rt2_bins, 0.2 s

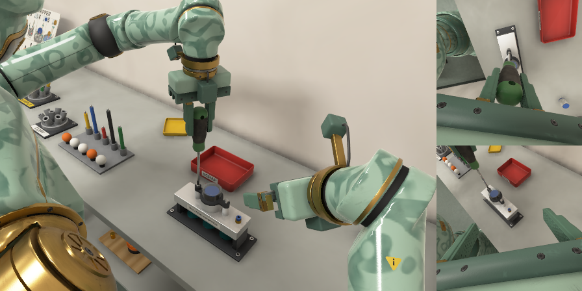R 417 -259 271, 30 69 -66, 92 -39 0, 110. L 431 -24 275, 0 1 -100, 96 -27 0, 32. Base. Camera 80 -455 614, 57 60 -57, 75 -66 5

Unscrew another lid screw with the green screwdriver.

0 128 128 128 128 128 128 0 128 128 130 128 128 183 254 128 128 128
